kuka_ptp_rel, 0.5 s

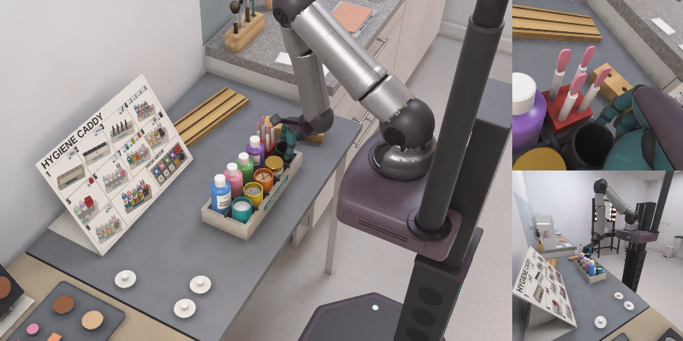R joints 9 59 -13 128 5 -42 40, 422 -154 86, 18 14 -97, 61 -80 0, 32, tips 15 14 124, 15 78 126, 7 45 63, -10 43 56, -22 42 51. Torso joints 811. Base. Camera -170 1067 1357, 35 -61 -71, -87 -49 0

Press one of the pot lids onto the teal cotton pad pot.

PTP_REL {A1 -1.96, A2 -13.62, A3 -2.09, A4 5.23, A5 -0.31, A6 8.24, A7 -2.11}
GRIP(29.8)
SET_thumb({thumb_x -0.2, thumb_y 4.3, thumb_z 0.1})
SET_index({index_x -0.5, index_y -3.1, index_z 0.2})
SET_middle({middle_x -1.0, middle_y -1.6, middle_z 11.3})
SET_ring({ring_x 0.2, ring_y -2.9, ring_z 10.7})
SET_little({little_x 0.5, little_y -3.3, little_z 9.3})
